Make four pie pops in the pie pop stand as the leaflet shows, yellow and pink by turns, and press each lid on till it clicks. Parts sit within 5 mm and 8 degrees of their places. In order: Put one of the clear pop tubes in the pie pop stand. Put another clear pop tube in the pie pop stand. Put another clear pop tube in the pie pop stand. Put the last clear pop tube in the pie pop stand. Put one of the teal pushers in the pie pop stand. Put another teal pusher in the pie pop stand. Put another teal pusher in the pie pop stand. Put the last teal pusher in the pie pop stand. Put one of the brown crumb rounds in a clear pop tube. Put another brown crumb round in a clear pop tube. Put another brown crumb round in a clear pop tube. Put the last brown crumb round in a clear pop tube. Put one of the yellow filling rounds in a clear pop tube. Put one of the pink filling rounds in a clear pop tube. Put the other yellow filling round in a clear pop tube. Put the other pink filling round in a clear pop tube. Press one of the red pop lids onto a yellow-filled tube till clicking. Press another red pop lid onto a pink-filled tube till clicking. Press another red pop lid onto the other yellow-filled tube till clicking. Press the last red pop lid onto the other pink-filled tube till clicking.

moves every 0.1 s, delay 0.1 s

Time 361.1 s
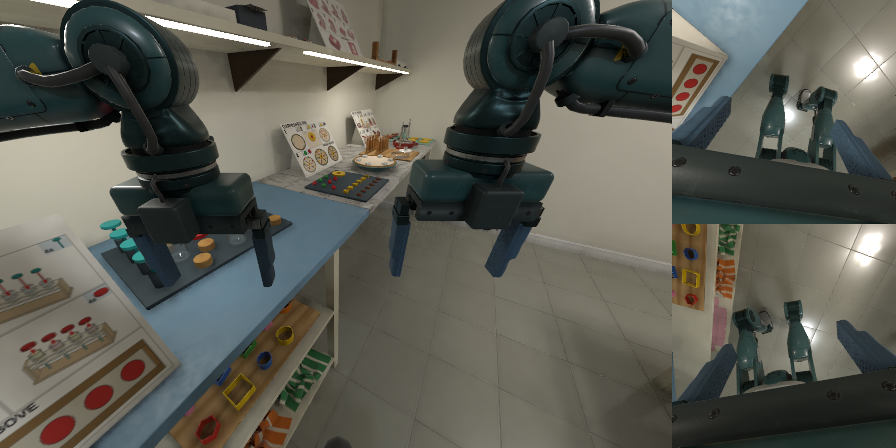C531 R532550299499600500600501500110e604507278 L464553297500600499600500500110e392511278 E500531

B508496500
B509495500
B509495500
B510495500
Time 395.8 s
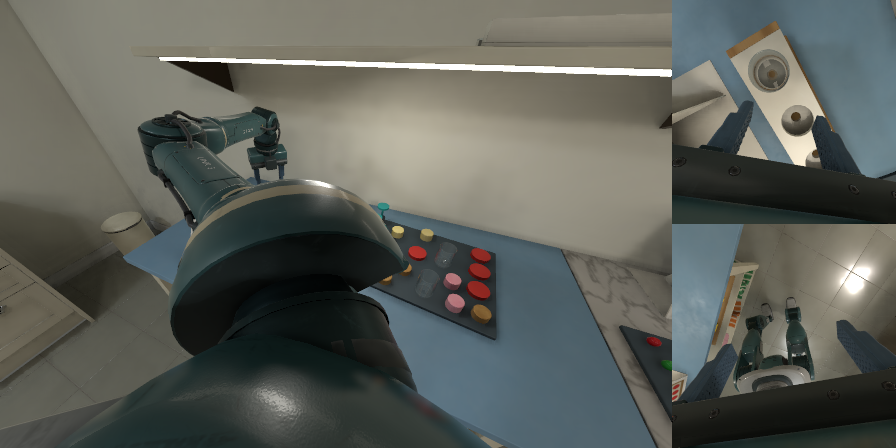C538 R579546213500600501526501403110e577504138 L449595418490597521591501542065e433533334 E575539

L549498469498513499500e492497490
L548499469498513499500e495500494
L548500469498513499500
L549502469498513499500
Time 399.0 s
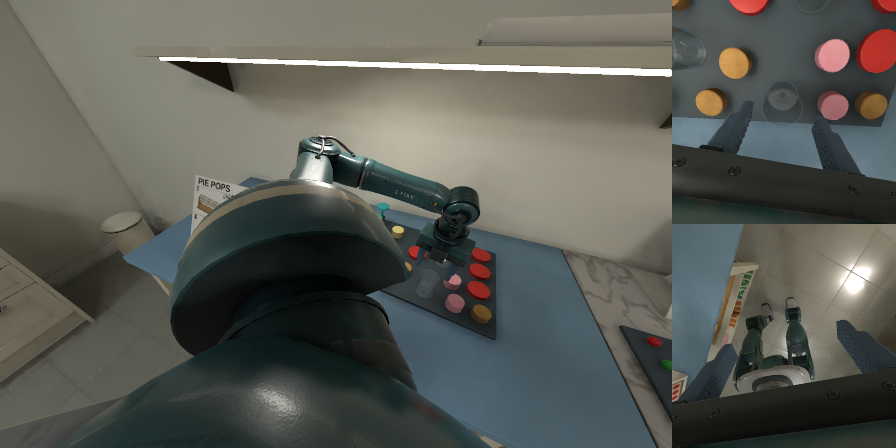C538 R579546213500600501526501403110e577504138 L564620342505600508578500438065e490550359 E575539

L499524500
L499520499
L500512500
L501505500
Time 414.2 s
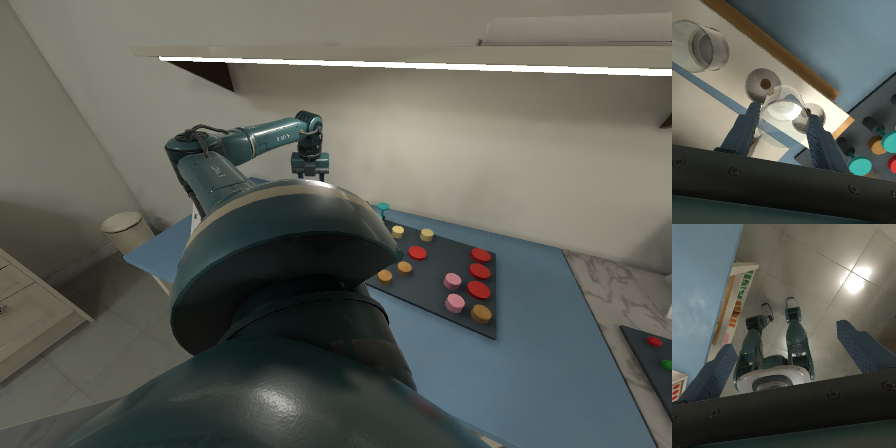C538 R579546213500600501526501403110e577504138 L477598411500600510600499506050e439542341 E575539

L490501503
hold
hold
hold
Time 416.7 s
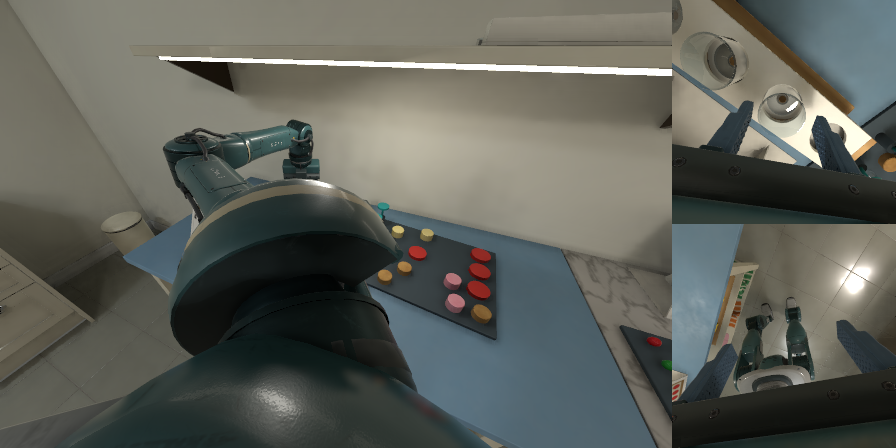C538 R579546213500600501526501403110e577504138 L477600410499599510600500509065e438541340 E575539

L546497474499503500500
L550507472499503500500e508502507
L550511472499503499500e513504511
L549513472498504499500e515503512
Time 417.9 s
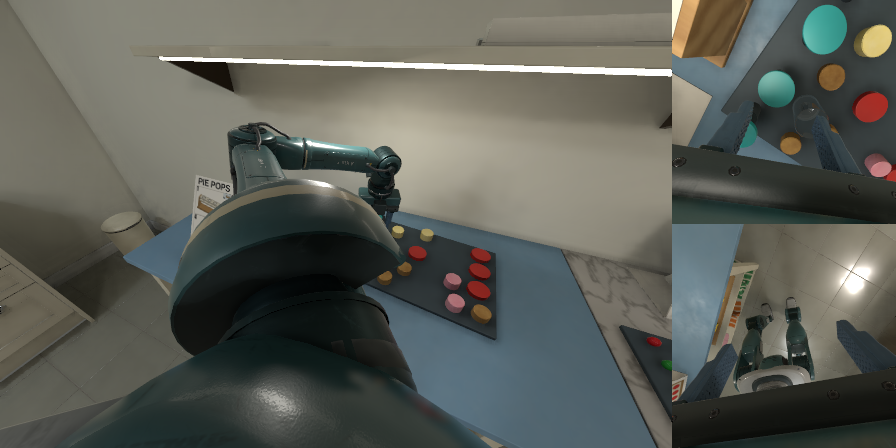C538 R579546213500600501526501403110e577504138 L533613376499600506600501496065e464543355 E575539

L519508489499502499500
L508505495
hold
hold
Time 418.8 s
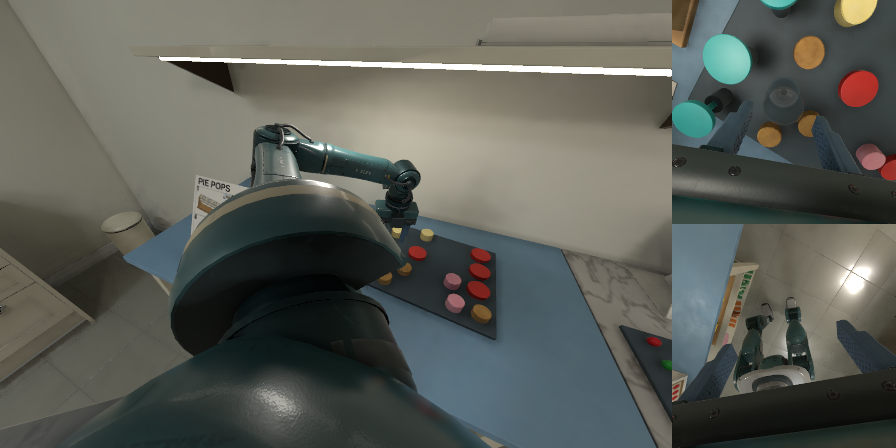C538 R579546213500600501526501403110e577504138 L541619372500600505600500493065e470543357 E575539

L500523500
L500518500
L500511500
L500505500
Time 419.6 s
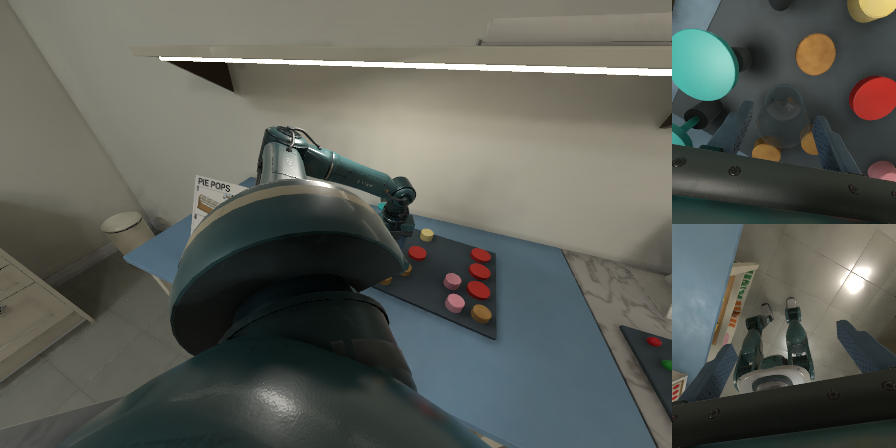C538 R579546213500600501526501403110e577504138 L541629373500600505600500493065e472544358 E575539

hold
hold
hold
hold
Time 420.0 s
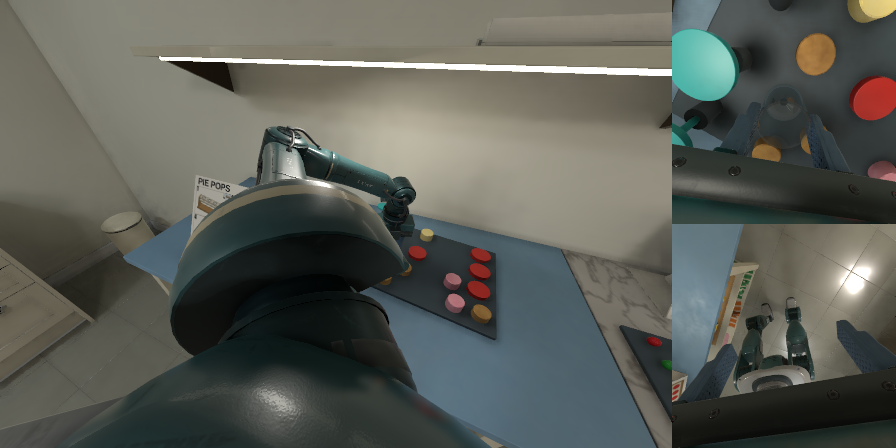C538 R579546213500600501526501403110e577504138 L541629373500600505600500493050e472544358 E575539

hold
L500493500
L500485500
L499473500
L497462502
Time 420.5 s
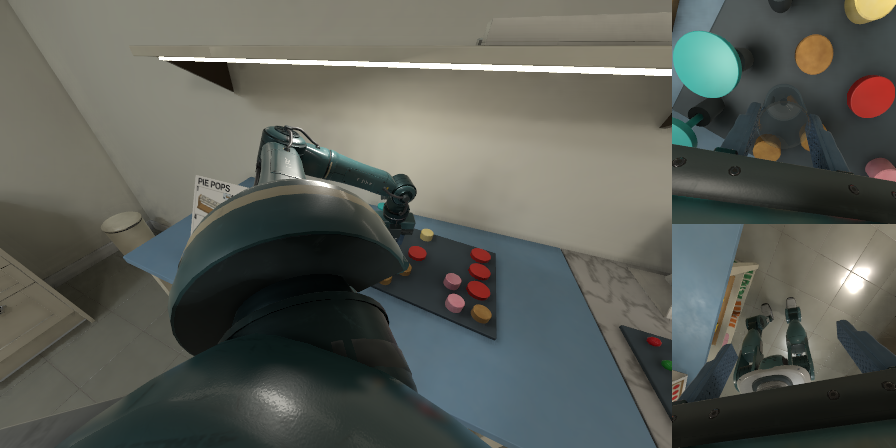C538 R579546213500600501526501403110e577504138 L541623373500600505600500493050e470544357 E575539

L494453505
L489450507e483499496
L480456513e480501494
L471465519500500501500e477501492
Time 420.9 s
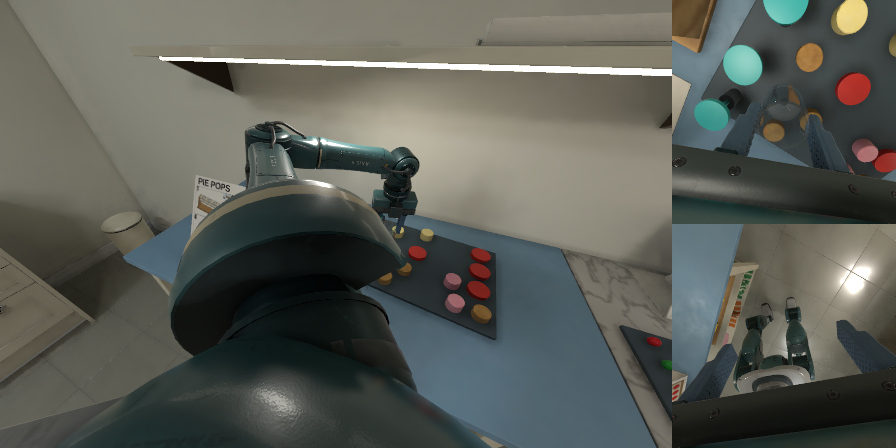C538 R579546213500600501526501403110e577504138 L537605375501600505600500493050e463542355 E575539

L462476525e475500490
L458484528500501501500e474501488
L456490529e476501487
L456493529500502500500e478501487
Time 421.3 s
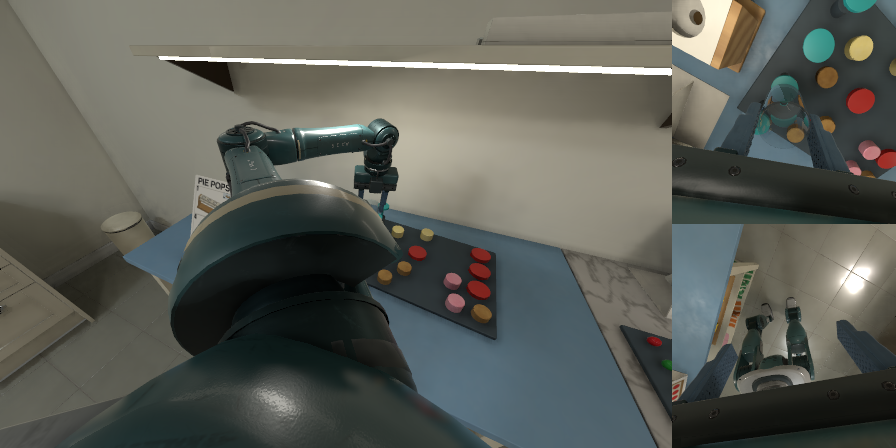C538 R579546213500600501526501403110e577504138 L522596386500600505600500492050e452543350 E575539

L455498529e482501488
L455503529500501501500e484500490
L458506527500501501500e489501492
L463506524
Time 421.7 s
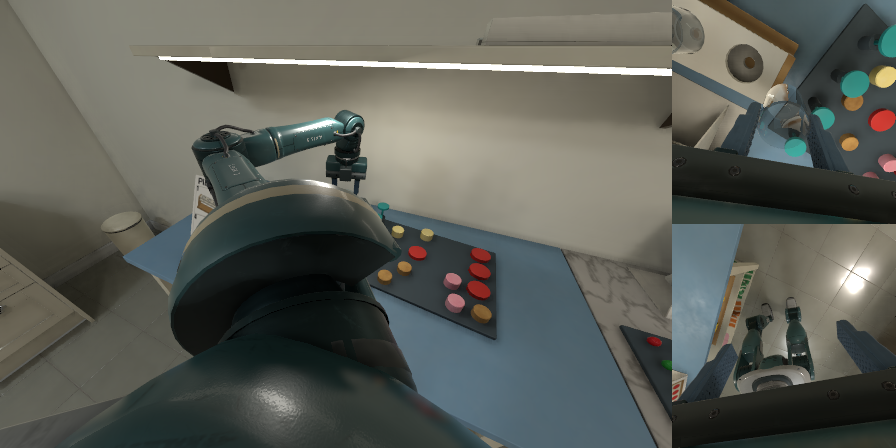C538 R579546213500600501526501403110e577504138 L503596398500600505599500490050e445543346 E575539

L473505518500501500500
L482504511
L492502505
hold
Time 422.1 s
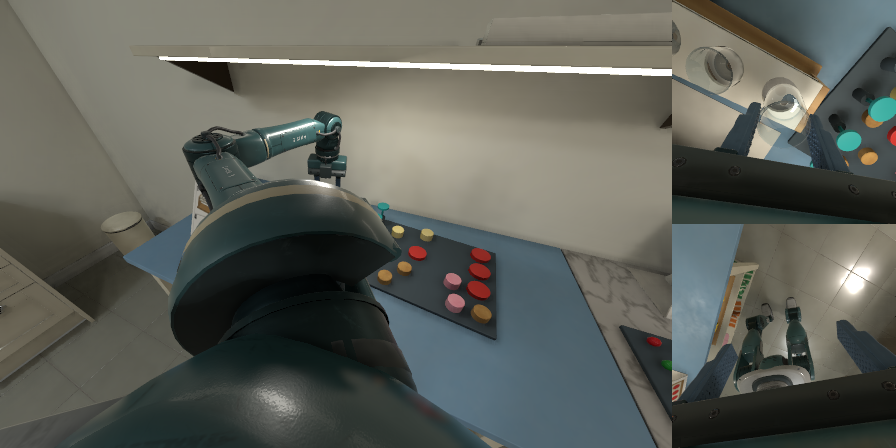C538 R579546213500600501526501403110e577504138 L493598404500600504599500489050e444543344 E575539

hold
hold
hold
L500503500501500499500
L499508500502500498500
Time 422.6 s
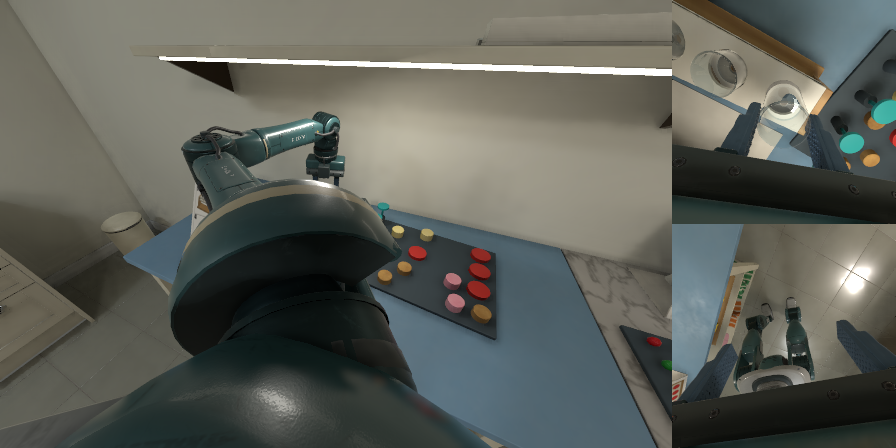C538 R579546213500600501526501403110e577504138 L493599405501600506599500489050e443543344 E575539

L498514499
L498517499
L500518500
L500517500
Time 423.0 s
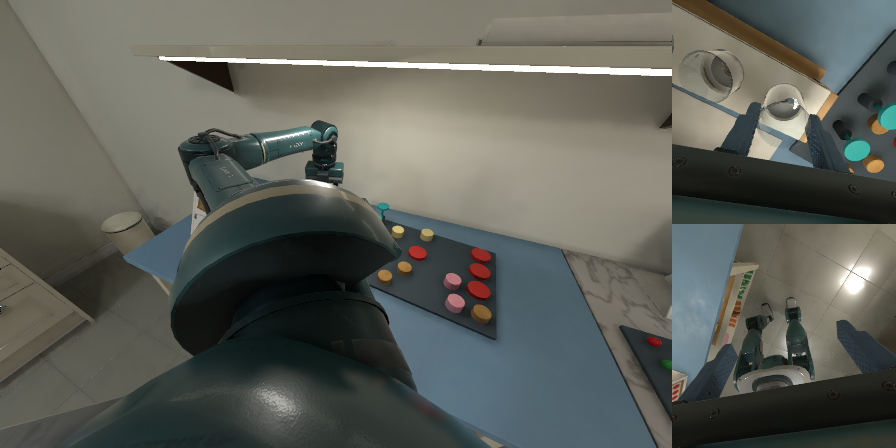C538 R579546213500600501526501403110e577504138 L493606404502600506599499489050e443544344 E575539

L500512500
L499507500
hold
hold
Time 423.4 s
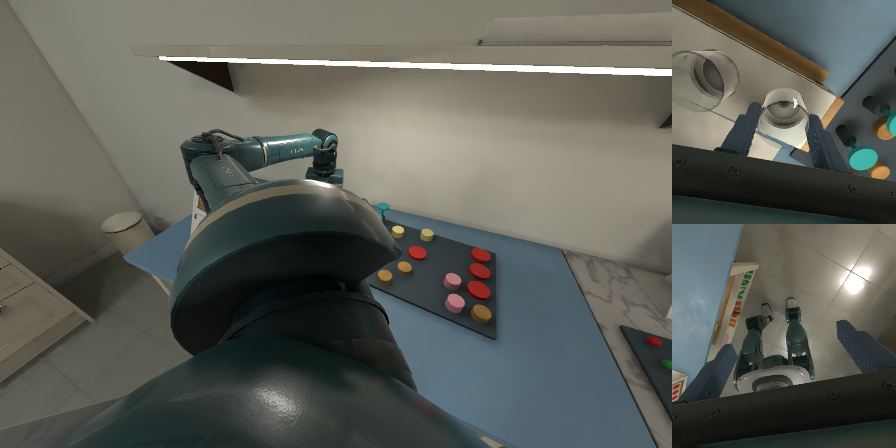C538 R579546213500600501526501403110e577504138 L493608405502600506599499489050e443544344 E575539

hold
L500501500500501500516
Le500503500
L500500500500500500500
hold
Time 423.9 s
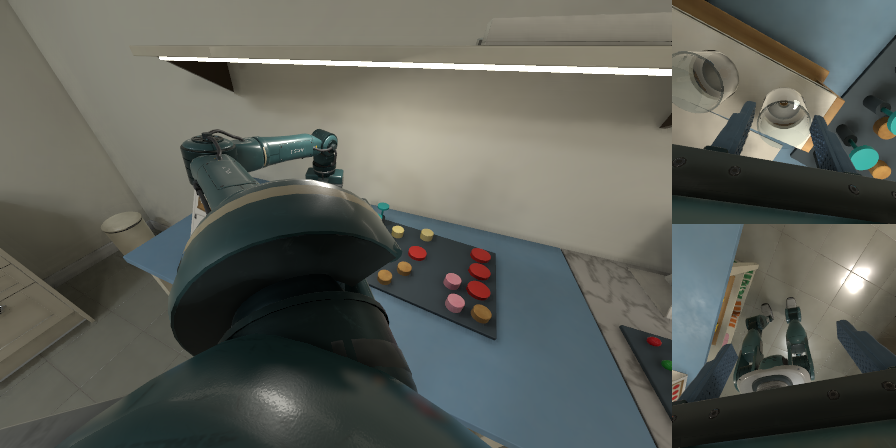C538 R579546213500600501526501403110e577504138 L493608404502600506599499488066e443544344 E575539

L500496500
L500491500
L502481501
L506471502
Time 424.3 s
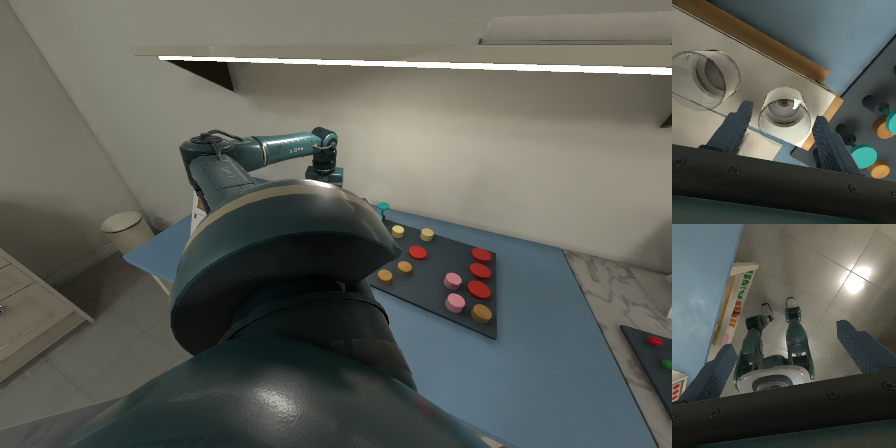C538 R579546213500600501526501403110e577504138 L492606404502600506599499489066e443544344 E575539

L518471505501501500492e511499507
L534483509504503500500e520501514
L547496513506506500500e526500516
L550505514508508499500e529500516
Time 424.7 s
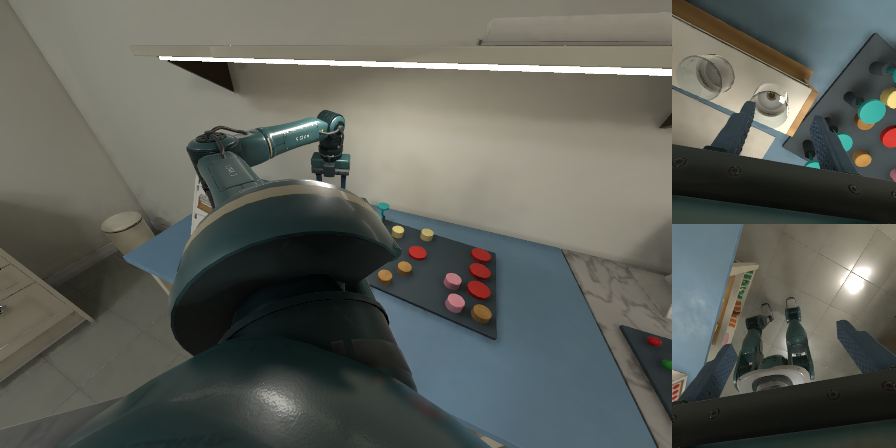C538 R579546213500600501526501403110e577504138 L502596407503599510599499485058e450543349 E575539

L549509513509509499500
L548512513510509498500
L548515513510509498500
L548517513510510497500
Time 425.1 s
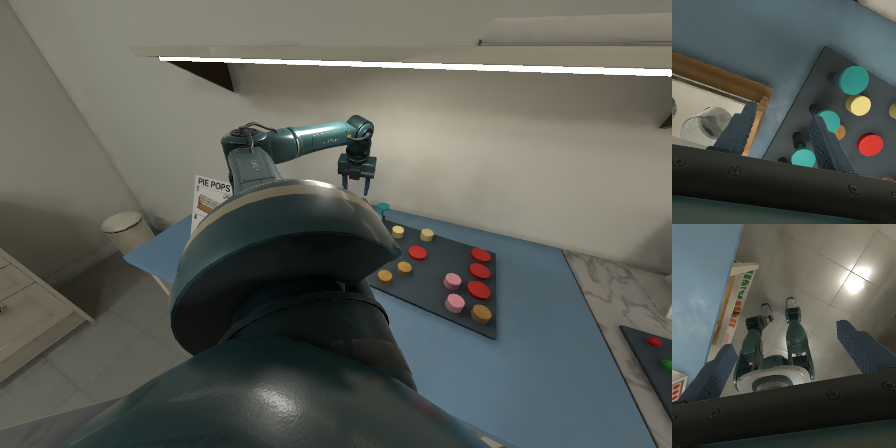C538 R579546213500600501526501403110e577504138 L525601413507597523596500472058e462543354 E575539

L545518512510509497500
L541517511509508497500
L533513509507506497500
L523509506504505498500
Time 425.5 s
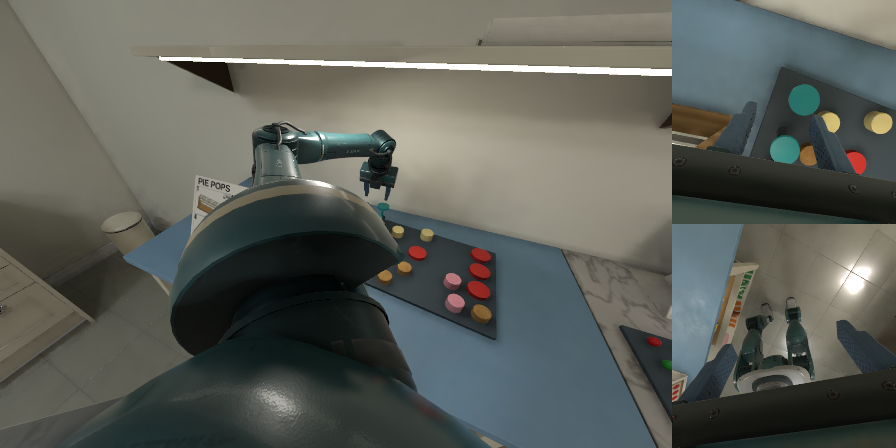C538 R579546213500600501526501403110e577504138 L541608417513593533593501462058e473544358 E575539

L512505504503503499500
L504502501
hold
L500500500
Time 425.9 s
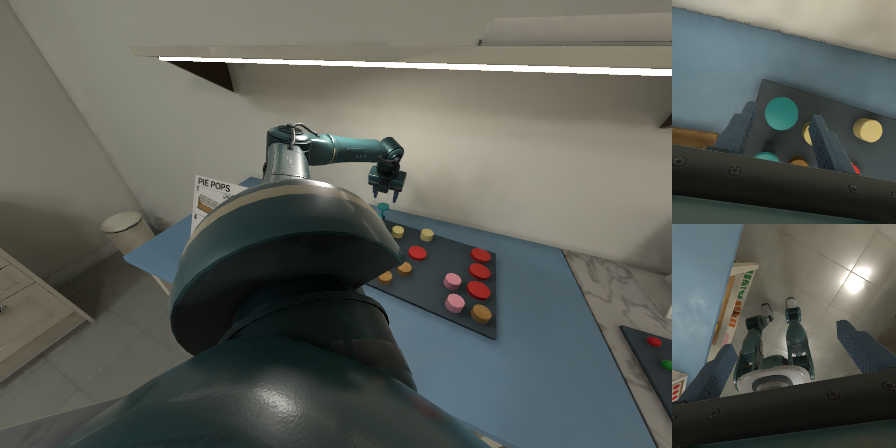C538 R579546213500600501526501403110e577504138 L545609418515592536591501459058e475544358 E575539

hold
L500504501
L500510502
L500517502
L500523501
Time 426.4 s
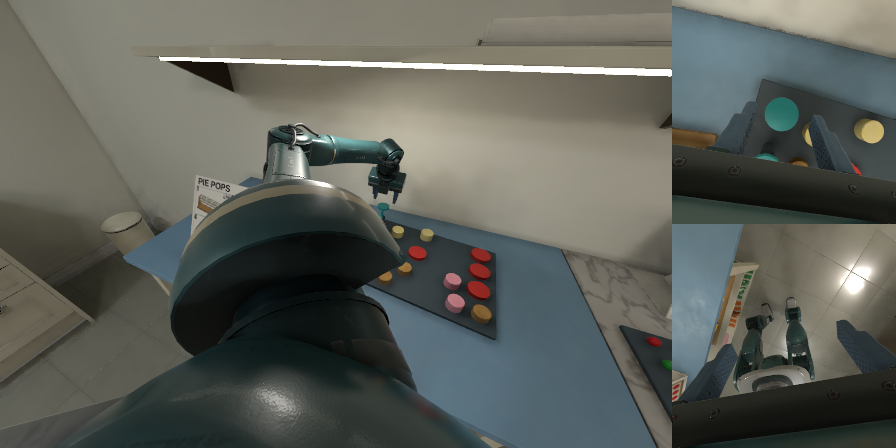C538 R579546213500600501526501403110e577504138 L545612419515592536591501459058e476544358 E575539

L500521500
L500513500
L500505500
hold
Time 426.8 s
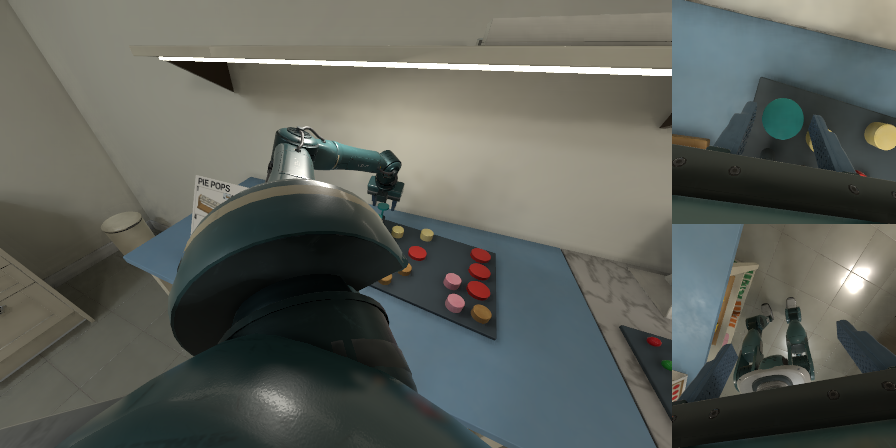C538 R579546213500600501526501403110e577504138 L545619419515592536591501459058e478545359 E575539

hold
L500500500500500500477
hold
hold
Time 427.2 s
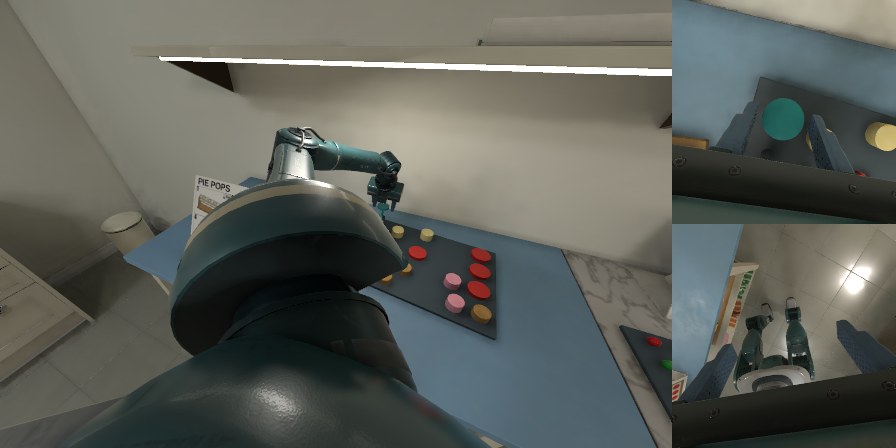C538 R579546213500600501526501403110e577504138 L545619419515592536591501459043e478545359 E575539

hold
hold
hold
L500500500500500500493
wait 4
L500494500
L500485500
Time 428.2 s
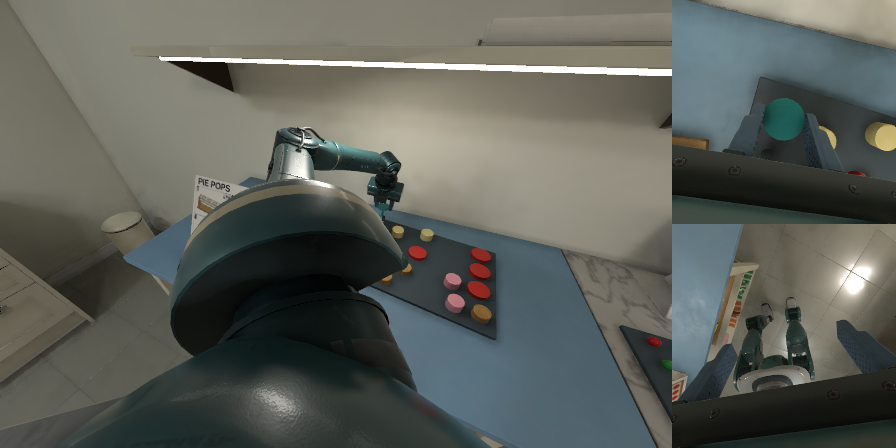C538 R579546213500600501526501403110e577504138 L545619419515592536591501459041e478545359 E575539

L500470500
L498459500
L484457501500499500500
L469461502500497500500
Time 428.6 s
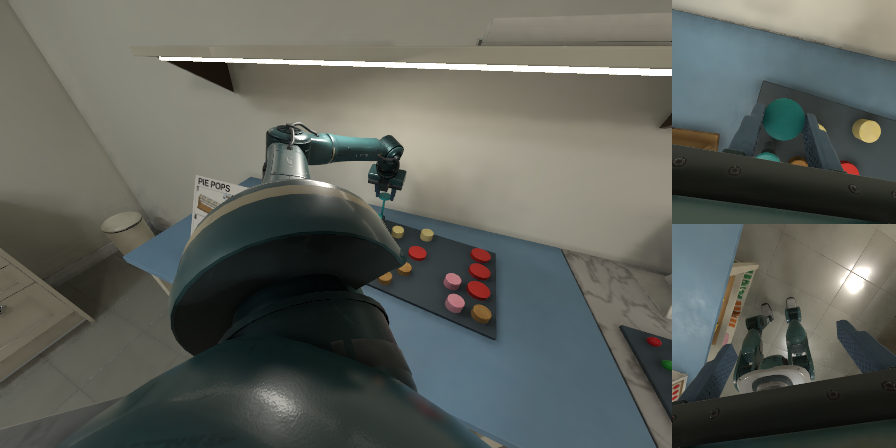C538 R579546213500600501526501403110e577504138 L543604419515592536591501460041e472543358 E575539

Re500500501 L456469503500493500500e466501490
L451476503499490500500
L449480503499488500500
L447480502500487500500
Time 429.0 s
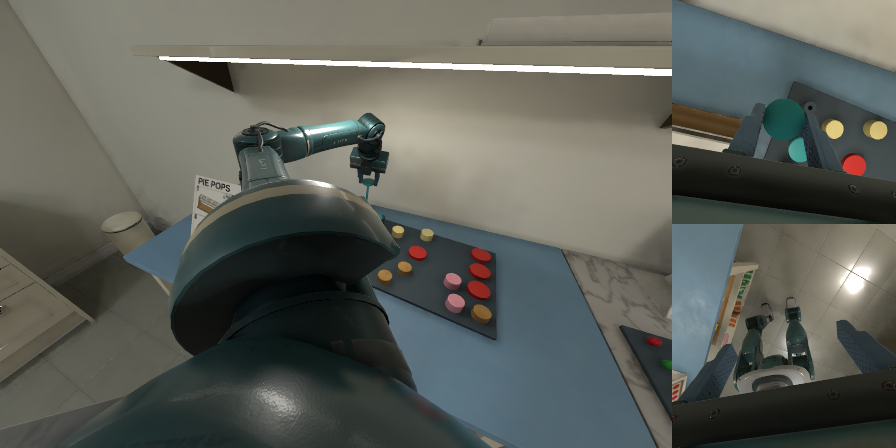C538 R579546213500600501526501403110e577504138 L524593421511592537596500471041e458543353 E575539

L447480502501487501500
L447480502500488501500e474502485
L448481503500488500500e477504486
L448481503500487500500e479504486
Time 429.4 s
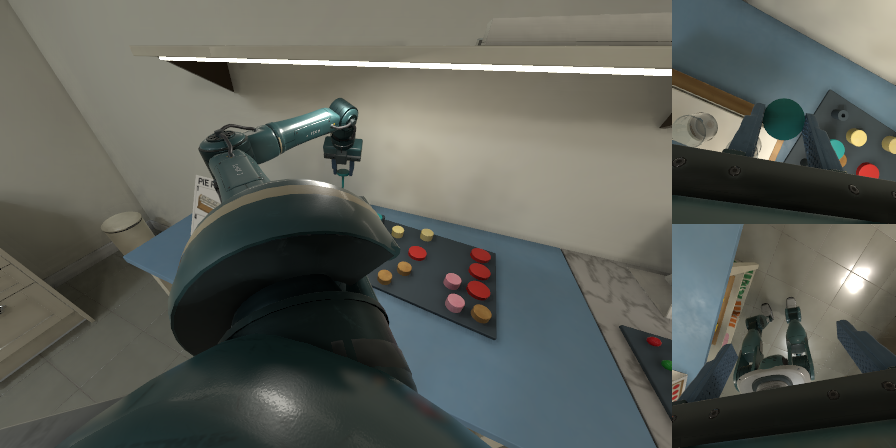C538 R579546213500600501526501403110e577504138 L499583422504592539600500491041e447544347 E575539

L447481503500487500500e481500487
L446483502500487500500e482500486
L446486502500487501500e484500487
L446490503500487501500e485498487
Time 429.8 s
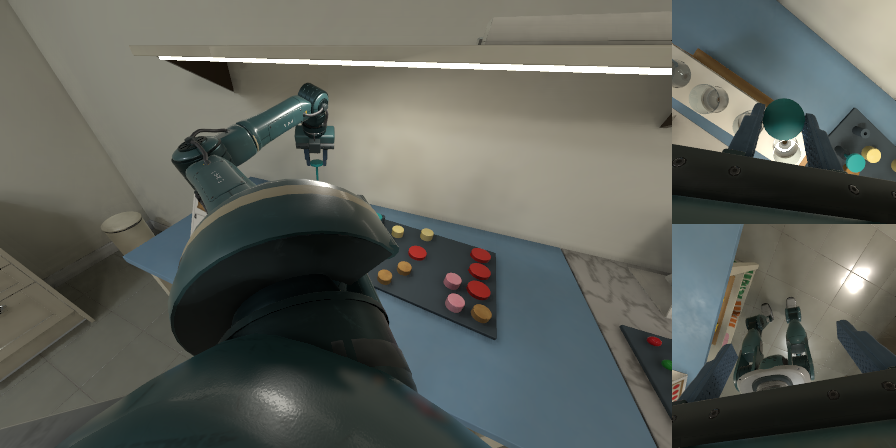C538 R579546213500600501526501403110e577504138 L479578423497592539600500507041e439545341 E575539

L445494503500487501500e486499487
L444497502500487500500e487499488
L444499502500487500500e489501489
L444501503500487500500e491501490
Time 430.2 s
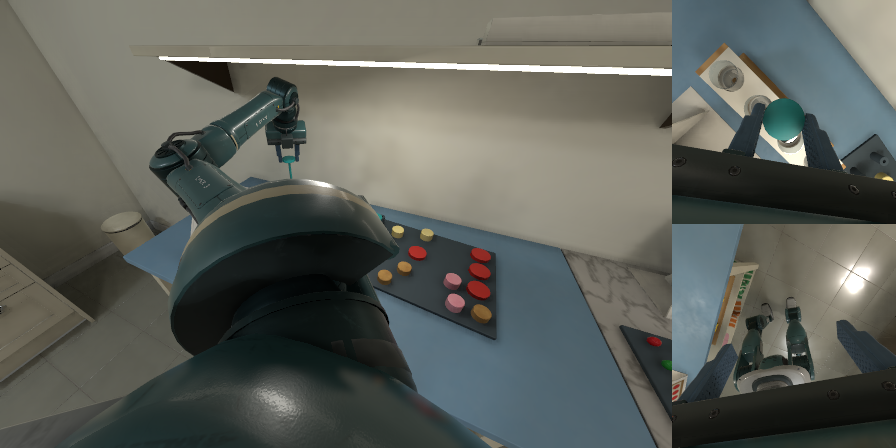C538 R579546213500600501526501403110e577504138 L456576424490592537597500525041e434544336 E575539

L447502503500487501500e493500491
L452502502501489501500e494500493
L465502501501492500500
L478501501500495500500
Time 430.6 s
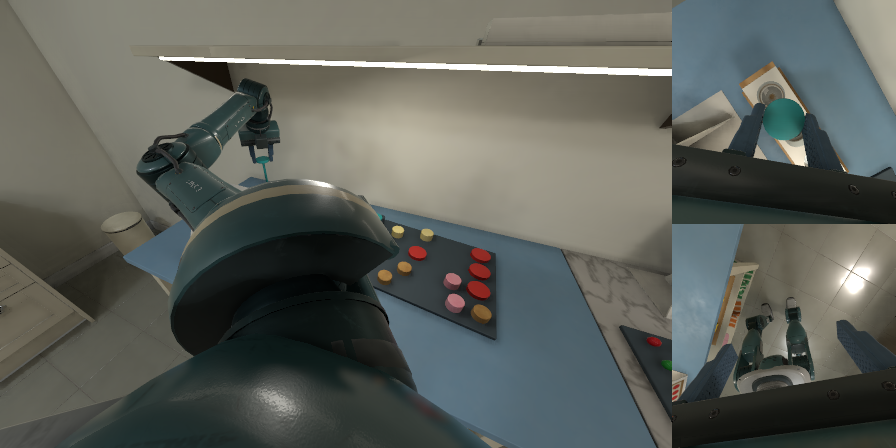C538 R579546213500600501526501403110e577504138 L437577425484592536592500540041e432544334 E575539

L490501501500497501500
L497500500
hold
hold
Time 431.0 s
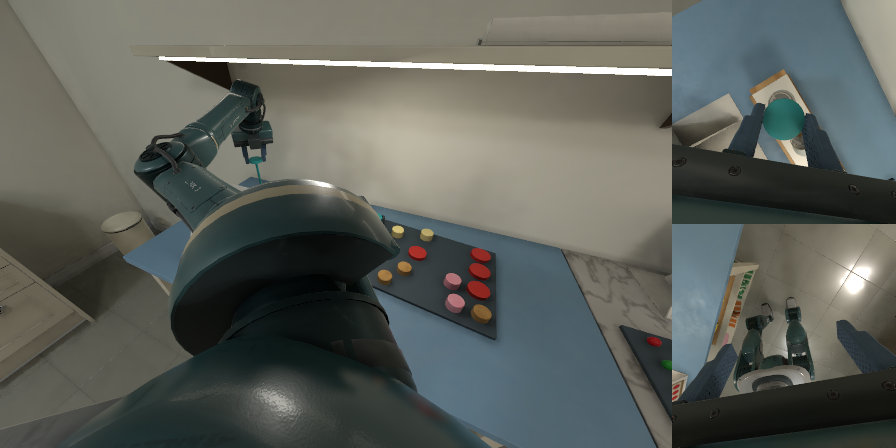C538 R579546213500600501526501403110e577504138 L434577425483592535590501543041e432544333 E575539

L499505505499500499500
L497512509498500498500
L497524509498500498500
L498533507
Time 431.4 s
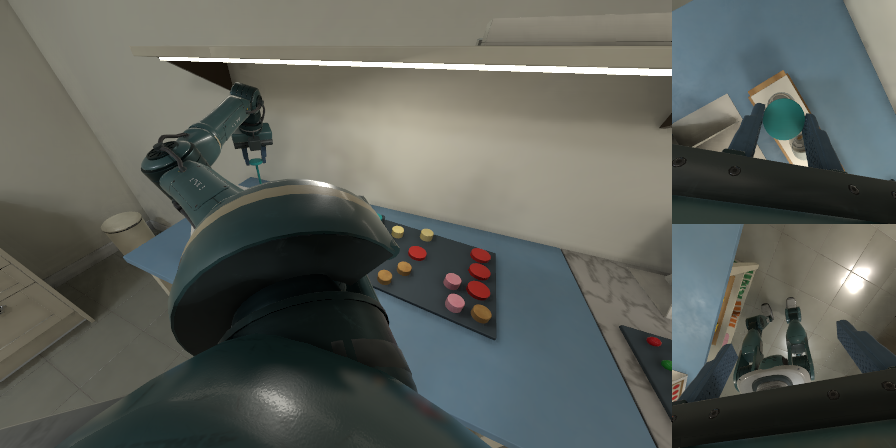C538 R579546213500600501526501403110e577504138 L433583428484593533590500543042e434545336 E575539

L498538503499500499500e502516500
L499538501
L500534500
L500528500
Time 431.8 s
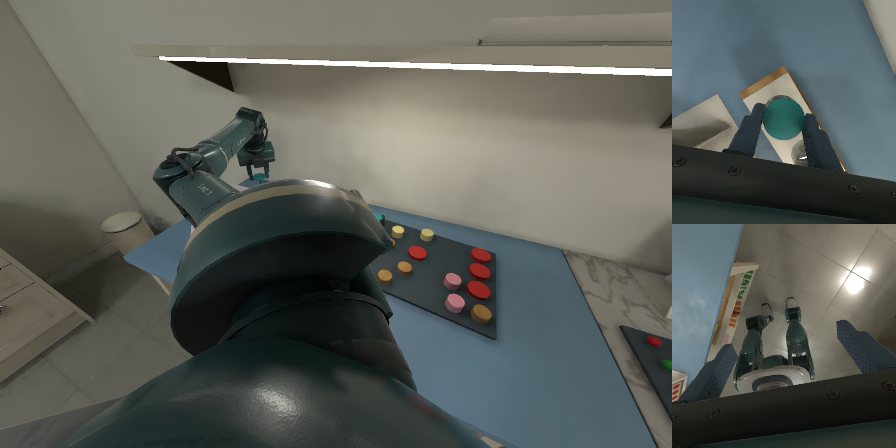C538 R579546213500600501526501403110e577504138 L433599429485593532590500543042e435550336 E575539

L500517499
L500508499500501500516
L500502500
hold
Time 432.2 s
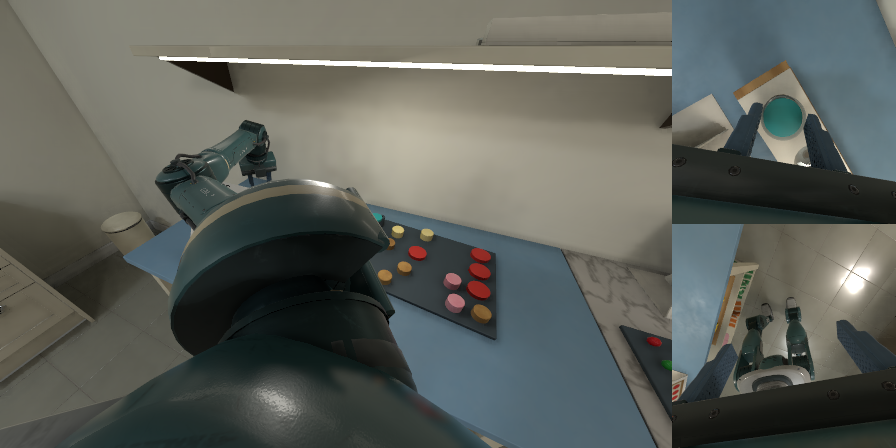C538 R579546213500600501526501403110e577504138 L433602429485593533591499542055e434552336 E575539

hold
hold
hold
L501493500
L505487501
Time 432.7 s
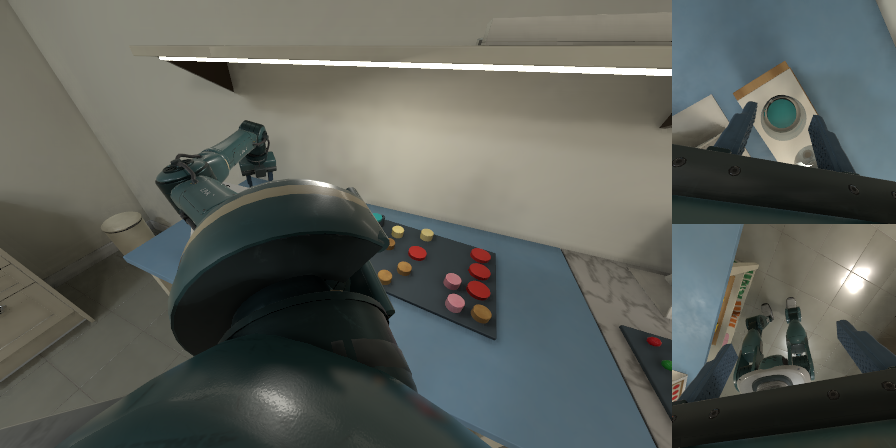C538 R579546213500600501526501403110e577504138 L433602429485593533591499542058e434552336 E575539

L519484503e504496504
L535486505500501500500e508496508
L548491507500502500500e513498513
L554497507500503500500e515497514
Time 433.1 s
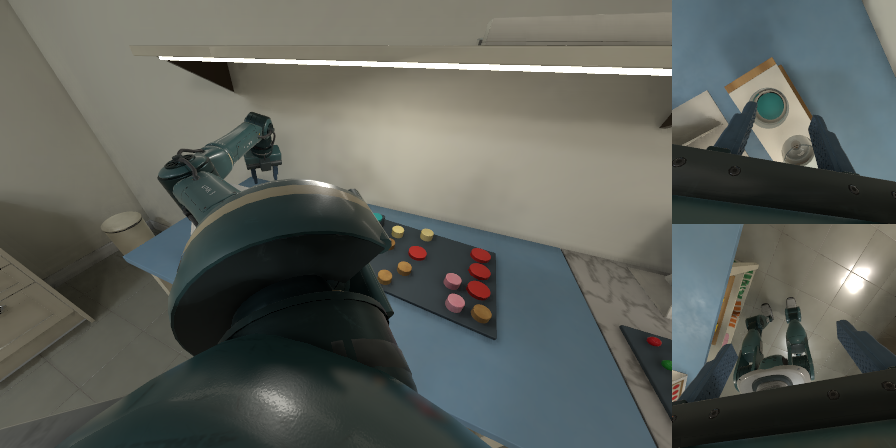C538 R579546213500600501526501403110e577504138 L443596430486593533591499541058e437550339 E575539

L556501505500504500500e516498514
L556502503500504500500e517498514
L556502500500504500500e517499513
L556502497500504499500e517497513
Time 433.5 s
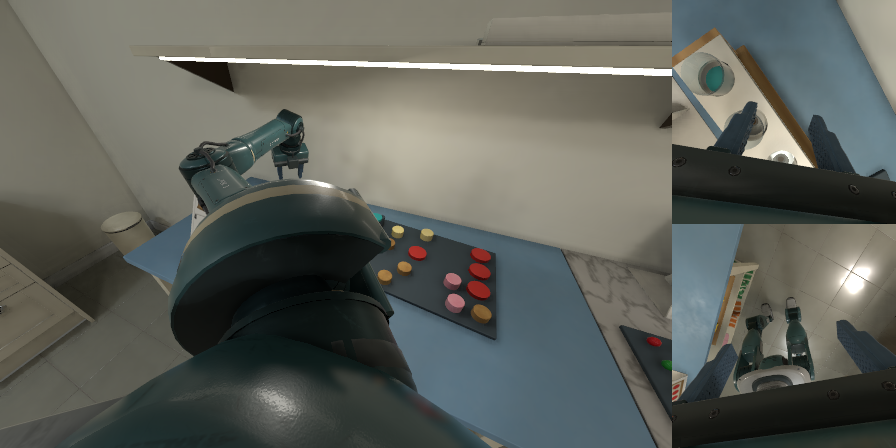C538 R579546213500600501526501403110e577504138 L466596432487593533593500536058e444549345 E575539

L555501492500504499500e515497511
L554501486500504500500e512499507
L550501477500505500500
L547501471500505499500
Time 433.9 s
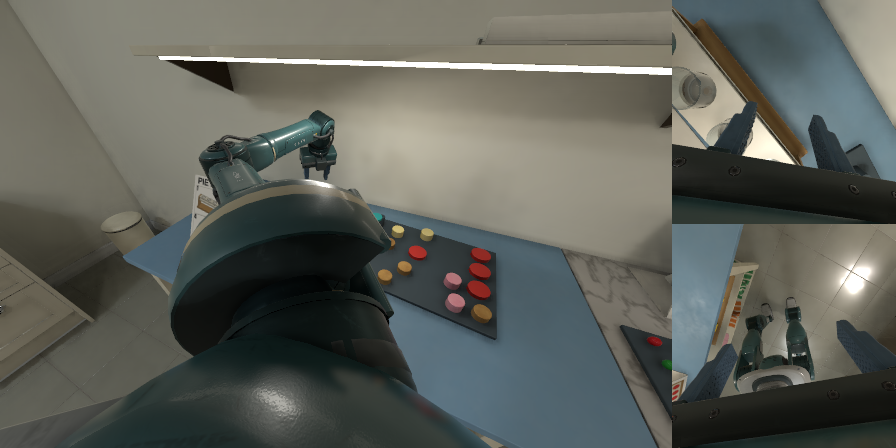C538 R579546213500600501526501403110e577504138 L489597427489593534595500531058e449548348 E575539

L540502463499504499500
L535501458499504500500e497501498
L529502454499504500500e494504496
L524503451499504499500e491504494
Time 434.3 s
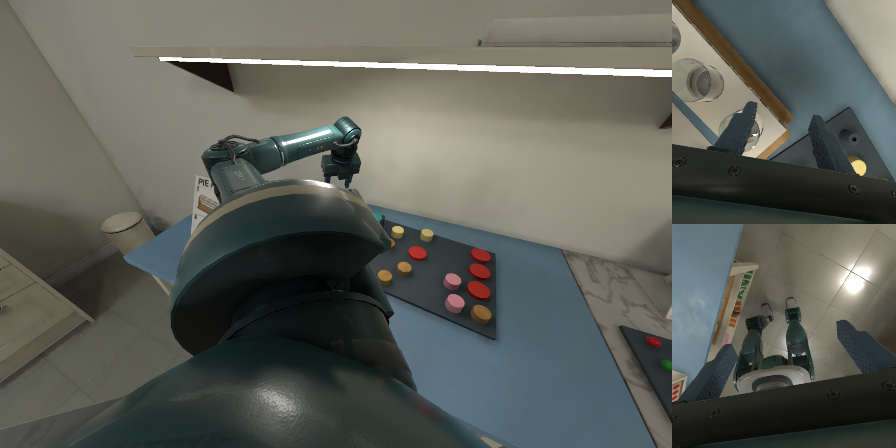C538 R579546213500600501526501403110e577504138 L505597411491593534597500525058e448549347 E575539

L519507448499504499500e490503493
L516510448499504500500
L513515449500504500500
L511519449499504500500e494499496
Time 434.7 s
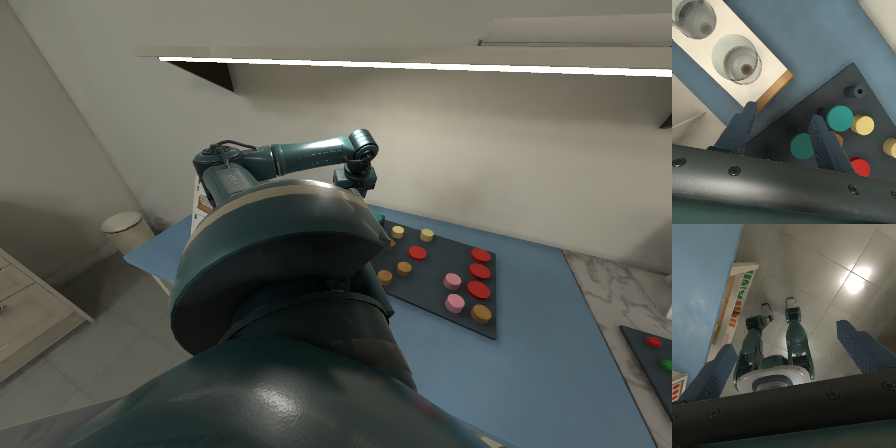C538 R579546213500600501526501403110e577504138 L513600390493594534598500519058e445549345 E575539

L509521452499503499500e496500497
L507521457499503500500e498501499
L505516469
L504510480499502500500
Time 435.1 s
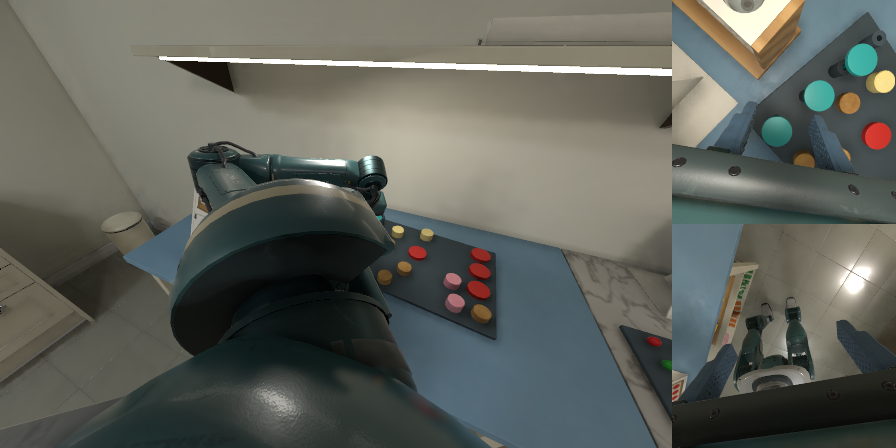C538 R579546213500600501526501403110e577504138 L516609370495594534599500515058e444549344 E575539

L502505491
hold
L500500500
hold
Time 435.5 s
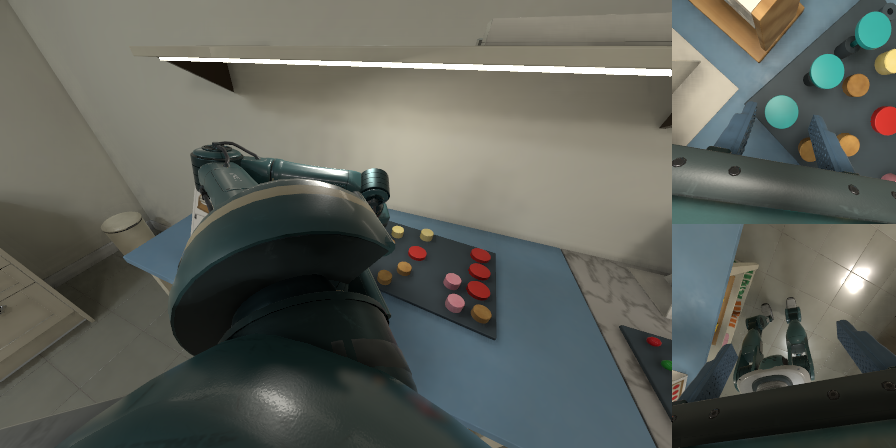C538 R579546213500600501526501403110e577504138 L516610367495594534599500514058e444548345 E575539

L500501500
L500506501
L499513502
L499520502
L500522500
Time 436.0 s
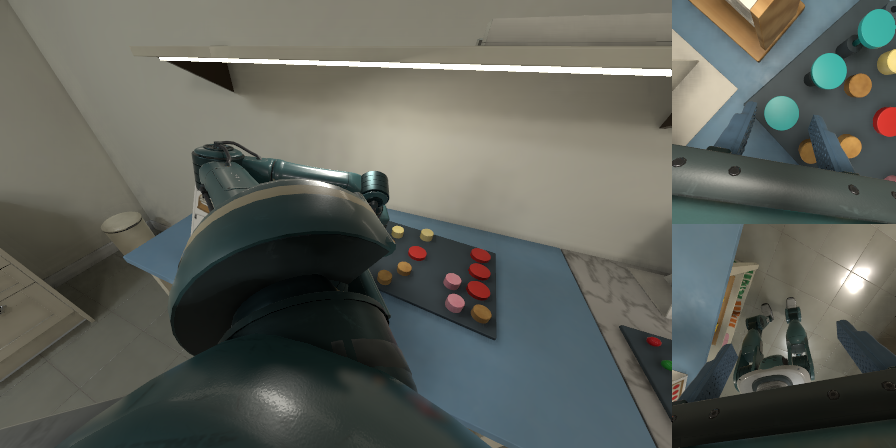C538 R579546213500600501526501403110e577504138 L516614368495594534599500514058e445548345 E575539

L500517500e502501502
L500509500
hold
hold
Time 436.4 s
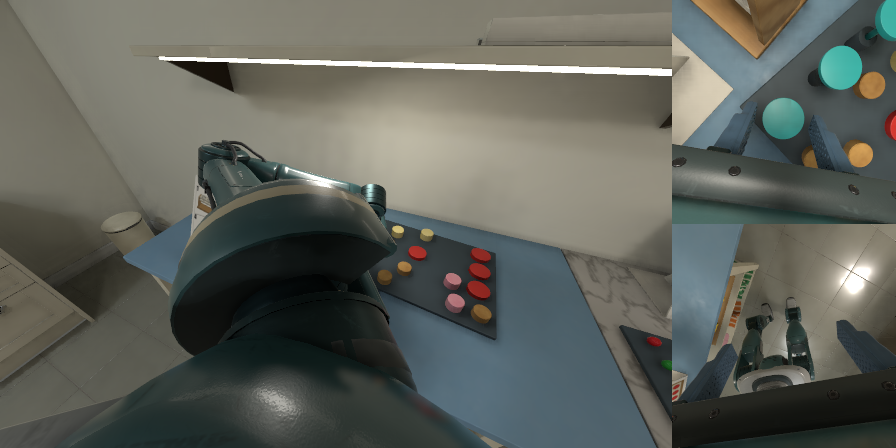C538 R579546213500600501526501403110e577504138 L516620368495594534599500514058e446548346 E575539

L500500500500500499477
hold
L500500500500500500500
hold
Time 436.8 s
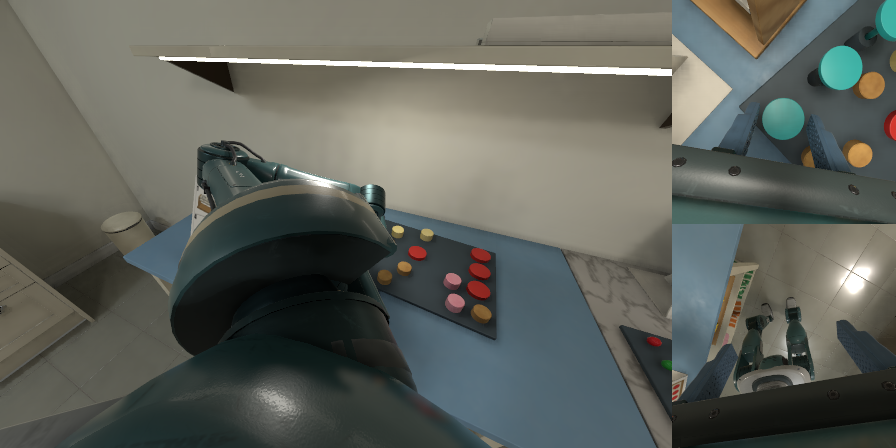C538 R579546213500600501526501403110e577504138 L516620368496594534599499514044e446548346 E575539

hold
hold
L500500500500500500493
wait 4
L500493500
L500485500
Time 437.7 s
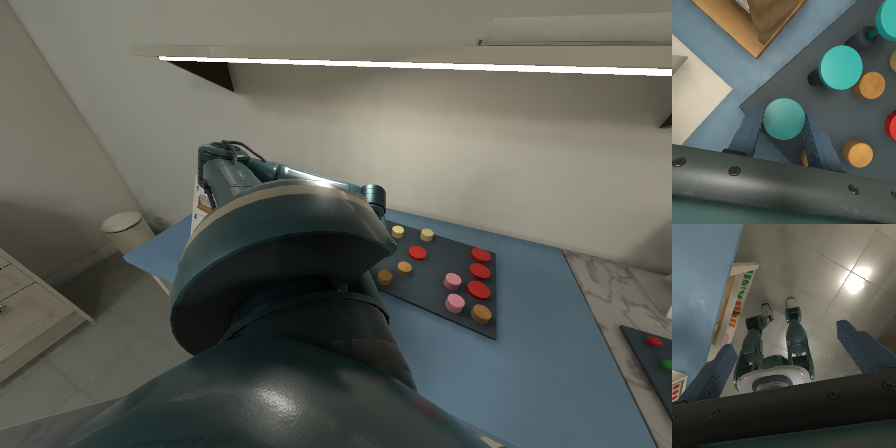C538 R579546213500600501526501403110e577504138 L516620368495594534599500514042e446548346 E575539

L500471500
L498460501e493503494
L490456508e486506489
L481457516e483506486
